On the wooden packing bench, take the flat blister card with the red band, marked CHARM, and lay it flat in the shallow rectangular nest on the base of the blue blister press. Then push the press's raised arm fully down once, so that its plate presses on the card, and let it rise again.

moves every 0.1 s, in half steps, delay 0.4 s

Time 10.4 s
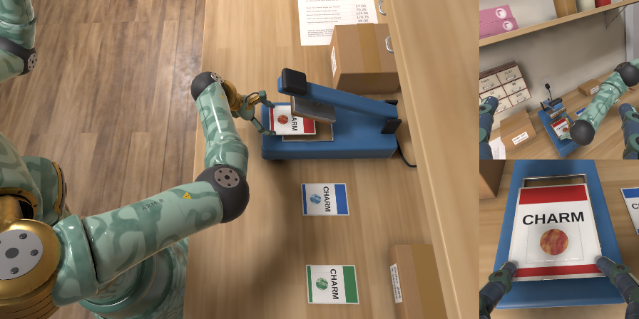C566 R507677352573568499499500400058t500463597i500532597e484631292 L438591374589507455455531416084t500550596i500451597e374643375

R501500496
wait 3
R514500496
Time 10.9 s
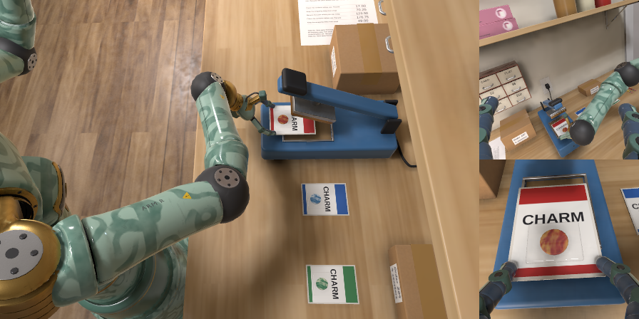C566 R507677352573568499499500400058t500463597i500532597e484631292 L438591374589507455455531416084t500550596i500451597e374643375

R528504496501502498500
R535508494
R535512496502500499500
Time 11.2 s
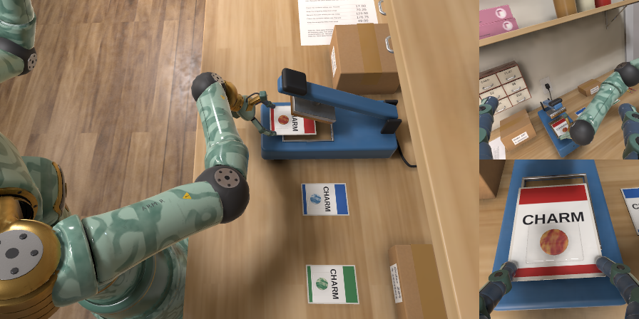C566 R507677352573568499499500400058t500463597i500532597e484631292 L438591374589507455455531416084t500550596i500451597e374643375

R524514497
R509514497
